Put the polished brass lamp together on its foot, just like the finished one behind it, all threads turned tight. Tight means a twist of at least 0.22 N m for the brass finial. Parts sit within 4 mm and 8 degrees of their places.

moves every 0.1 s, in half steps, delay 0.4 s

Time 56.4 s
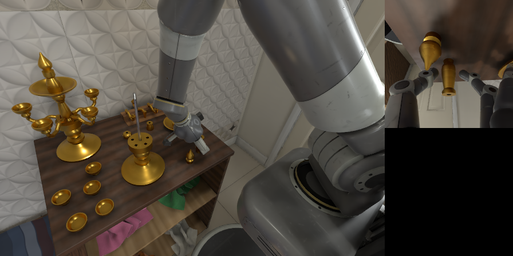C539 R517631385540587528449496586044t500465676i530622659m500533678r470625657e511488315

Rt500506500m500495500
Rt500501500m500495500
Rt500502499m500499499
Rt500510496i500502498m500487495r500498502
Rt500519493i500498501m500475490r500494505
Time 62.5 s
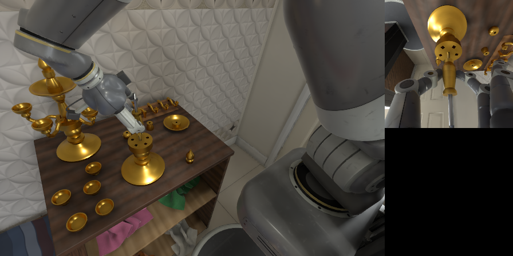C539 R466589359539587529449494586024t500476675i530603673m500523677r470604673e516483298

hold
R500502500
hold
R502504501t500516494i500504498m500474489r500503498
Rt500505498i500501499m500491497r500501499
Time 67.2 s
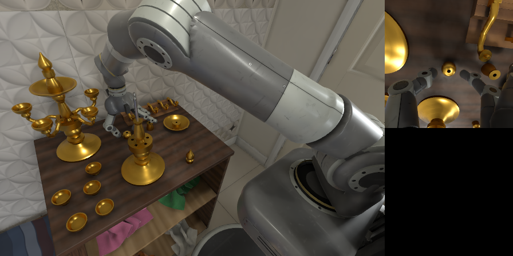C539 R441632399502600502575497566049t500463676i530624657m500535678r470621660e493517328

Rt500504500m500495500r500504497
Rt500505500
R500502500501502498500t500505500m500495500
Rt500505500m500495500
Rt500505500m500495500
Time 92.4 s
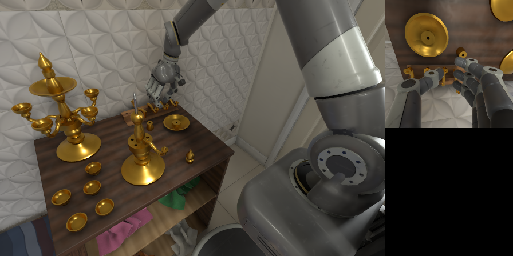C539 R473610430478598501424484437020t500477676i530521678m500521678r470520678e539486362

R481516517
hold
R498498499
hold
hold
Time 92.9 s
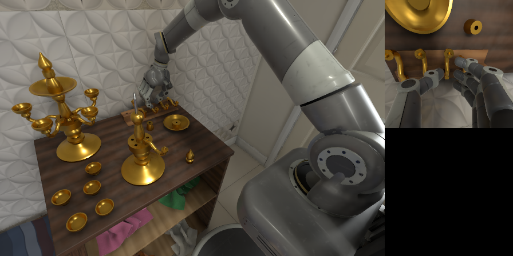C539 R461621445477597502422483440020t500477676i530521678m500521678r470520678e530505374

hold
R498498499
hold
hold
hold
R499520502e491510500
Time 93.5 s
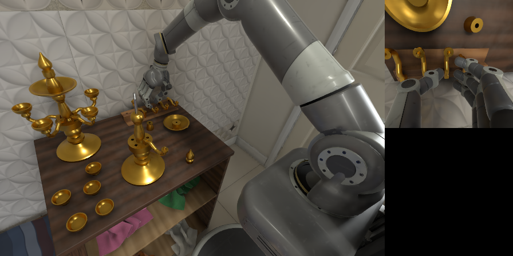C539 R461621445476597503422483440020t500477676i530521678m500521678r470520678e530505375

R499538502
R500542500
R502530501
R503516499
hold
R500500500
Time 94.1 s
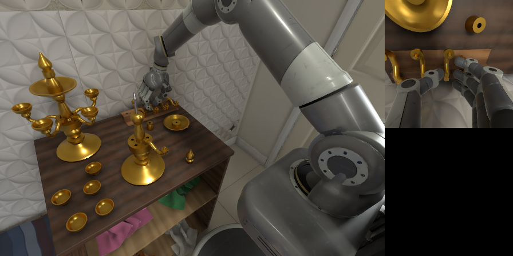C539 R460625445476597503422483440020t500477676i530521678m500521678r470520678e528508375

Rt500505499i500496500m500496500r500496500
R500500500t500506499i500495500m500495500r500495500
Rt500506500i500495500m500495500r500495500
Rt500505500i500495500m500495500r500495500
Rt500499500i500495500m500495500r500495500
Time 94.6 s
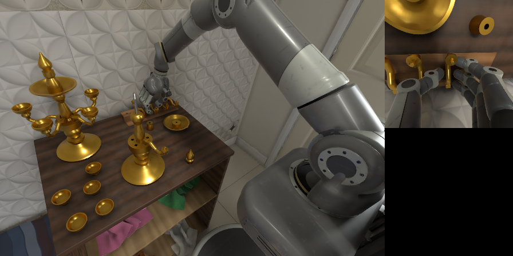C539 R460630445476597503422483440020t500477676i530521678m500521678r470520678e528510376

Rt500499500i500495500m500498500r500500499
Ri500494500m500500499
Rt500502499i500499499m500499499r500498499
Rt500509497i500497499m500495499r500494499
Rt500516494i500493497m500492498r500491498
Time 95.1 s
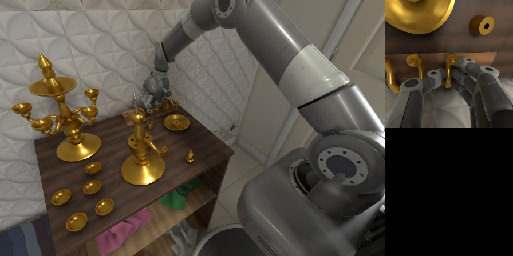C539 R460630445476597503422483440009t500482676i530514678m500515678r470515679e528510376

Rt500520491i500490495m500489496r500489496
Ri500490495
Ri500489496m500489496r500489496
Ri500490496
hold
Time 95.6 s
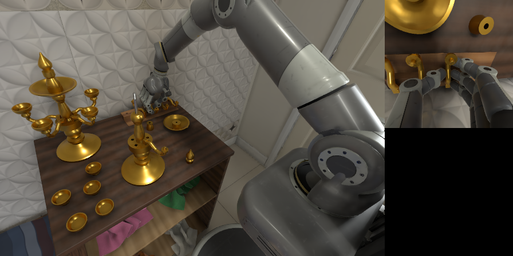C539 R460630445476597503422483440007t500483676i530512678m500513678r470514678e528510376

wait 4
R502500501
hold
hold
R502490501
R501476498500502500500
R499460493500506500500
R497448485500512500500
R490438460500528500500
R481434435498546499500
R475434422499556497500
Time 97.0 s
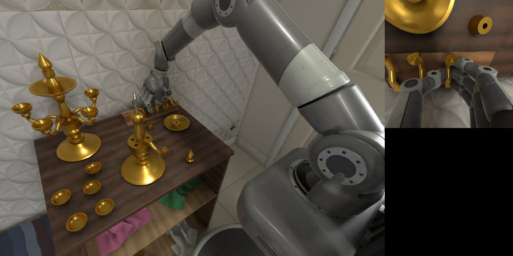C539 R461628445476597503421483441006t500483676i530511678m500513678r470514678e528508376

R476438425499560497500
R475444429498562499500
R474450433498562499500
R474458433497562498500e465486412
R475466431497562498500e467492415
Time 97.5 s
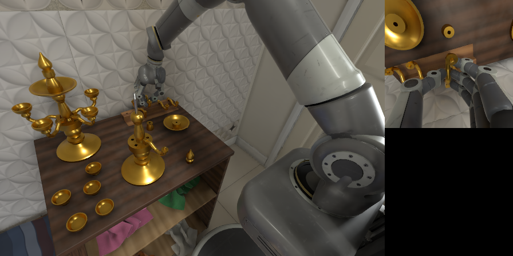C539 R457611433478597511407482469006t500483676i530512678m500513678r470514678e526494360

R479472427498562499500
R486476426499562497500
R492482424498560499500
R495486424498560499500
R498488421498562499500t500518492m500489495r500488495
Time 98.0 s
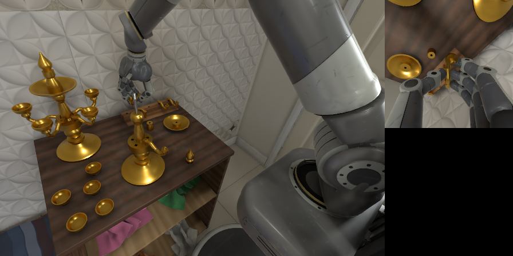C539 R451599414487597519405482527006t500483676i530512678m500513678r470514678e518486336

R500490418498562499500
R502490414500562500500
R505490413500562500500e495506431
R507492405498560499500e497506432
R507496401498558499500e502506435
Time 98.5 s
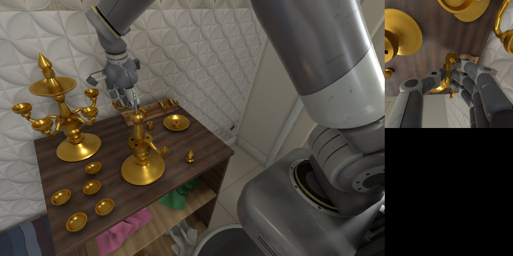C539 R449594393499598522436483575006t500483676i530512678m500513678r470514678e514485316

R508502415498546499500e504504447
R507506438498532499500e504504463
R504504468498516499500e502504480
Re499502493
R500500500500500500500
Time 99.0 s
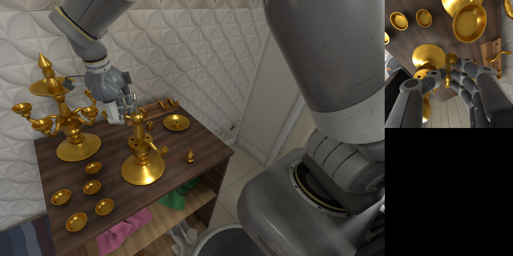C539 R450591368510598519488483598006t500483676i530512678m500512678r470513678e514486298

hold
hold
R500508500497498501500
R502516501497496501500
R502518501
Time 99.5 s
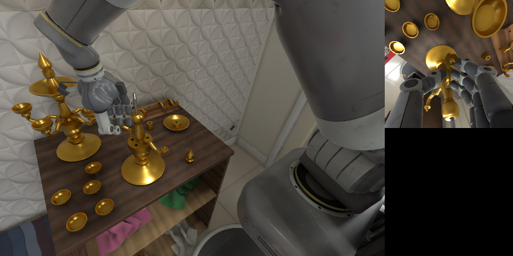C539 R451592360512598517503483598006t500483676i530512678m500512678r470513678e514486292

R500514500
R500512500
R500510500
R500506500
hold
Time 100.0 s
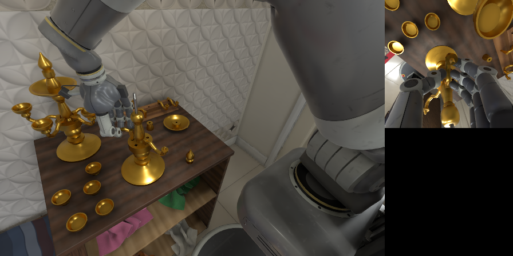C539 R451595360512598516501484599006t500483676i530512678m500512678r470513678e514487293

hold
R502504501498500503500
R504508500499498506500
R504512500
R503512499
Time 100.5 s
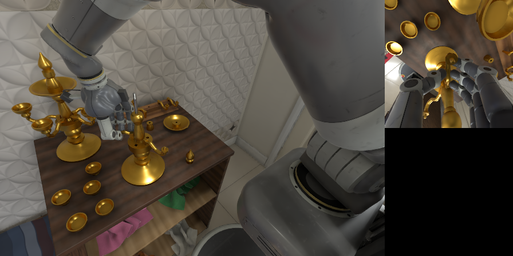C539 R451598360512598516501484599006t500483676i530512678m500512678r470513678e513488293

R500510500
hold
hold
Rt500513495i500492497m500492497r500492497
Rt500505498i500497499m500497499r500497499
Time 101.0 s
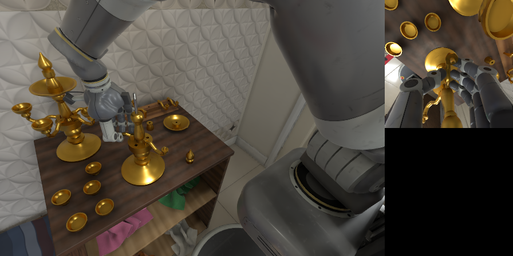C539 R452600360509598515501485599006t500483676i530512678m500512678r470513678e513487293

Rt500499500i500501500m500501500r500501500
Rt500498500i500502500m500502500r500502500
Rt500497500i500503500m500503500r500503500
Rt500496500i500504500m500504500r500504500
Rt500495500i500507500m500506500r500505500
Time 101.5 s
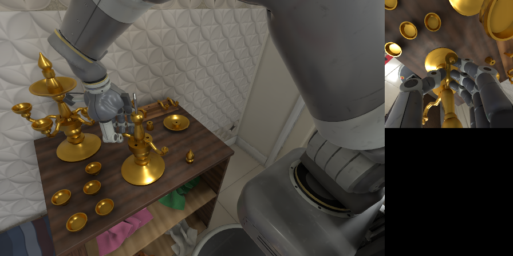C539 R451600360509598515501485599007t500482676i530512678m500513678r470513677e513487293

Rt500498500
Rr500503500
hold
hold
hold
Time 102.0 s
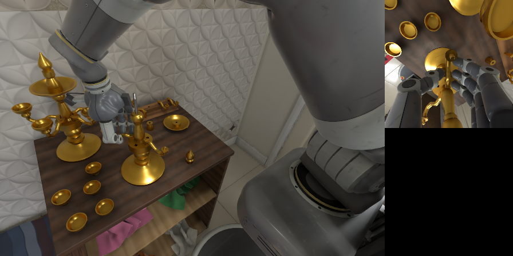C539 R452600360509598515501485599017t500478676i530517678m500517678r470518678e513487293

R501496503
R500472509500496500500
R498448524498488499500
R497442555498470499500
R496452585499454497500
R498472602499446497500
R502490607499440497500
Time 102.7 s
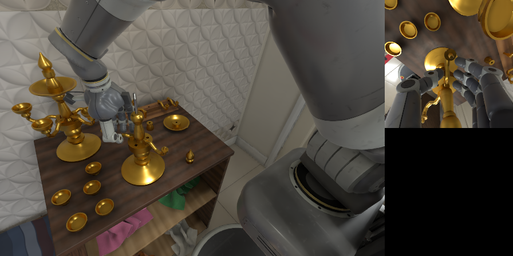C539 R451598360509598515499485599021t500477676i530521679m500521678r470520678e514486294

R507504602501438498500
R511512595501438498500
R515518588501438498500
R518522586501438498500
R522526583501438498500e509506562
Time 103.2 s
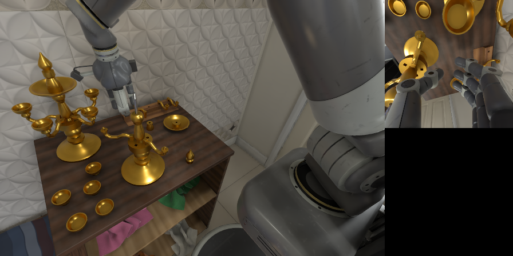C539 R451588383504598517458486590021t500477676i530521678m500521678r470521678e516483310

R524530580503438499500
R527534579503438499500
R530536578503438499500
R530538578502438501500
R531540579502438501500
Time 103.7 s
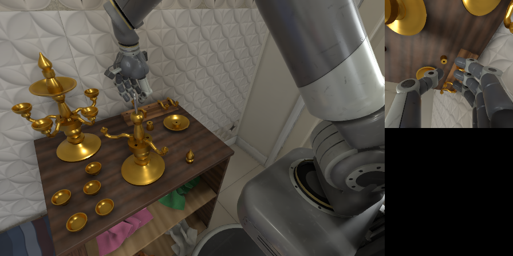C539 R455593408497598517414488550021t500477676i530521678m500521678r470521678e517484328

R534544583503438499500
R534550583503438499500
R533556585502442501500
R531560584503446504500
R525556566503458504500
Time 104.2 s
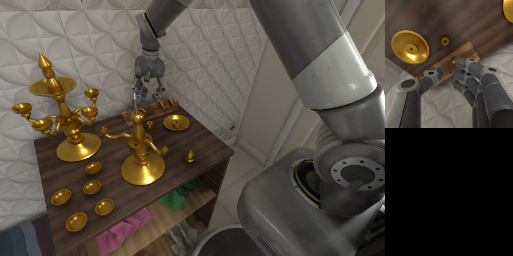C539 R463603429488598515401489493021t500477676i530521678m500521678r470521678e523488349

R515546543502472501500
R505526519502486501500
hold
hold
R501498498500500500500
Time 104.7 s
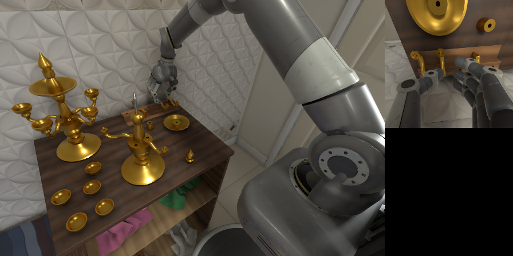C539 R471618451482598508417489445021t500477676i530521678m500521678r470521678e531502373

R500500500
hold
R500502500
R500520500e491510500
R502538501
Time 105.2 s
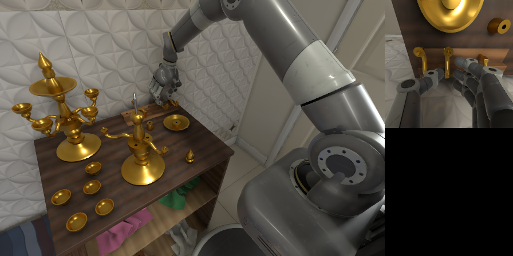C539 R472621453481598508421489440021t500477676i530521678m500521678r470521678e531505376

R502540501
R502530501
R500516500
hold
hold
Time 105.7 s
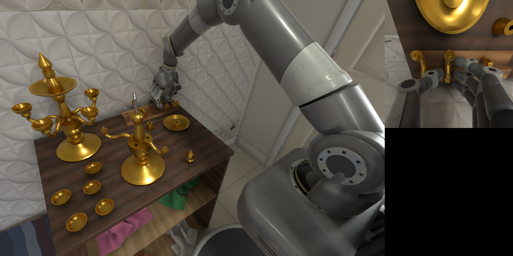C539 R472627454481598507421489440021t500477676i530521678m500521678r470521678e530507376

Rt500505499i500495499m500496500r500497500
Rt500506499i500494499m500495500r500496500
Rt500506500i500494500
Rt500505500i500495500m500495500r500496500
Rt500504500i500496500m500495500r500496500
Rt500499500i500495500m500495500r500496500
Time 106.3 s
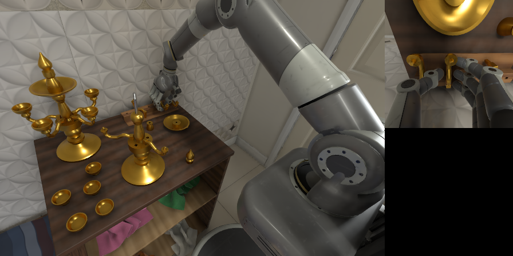C539 R472630454481598508421489440019t500477676i530520678m500520678r470520678e530509378

Rt500504498i500498499m500498499r500499499
Rt500512495i500495497m500496497r500496498
Rt500519492i500493496m500493496r500493497
Rt500519491i500491496m500491496r500492497
Rt500518492r500491497
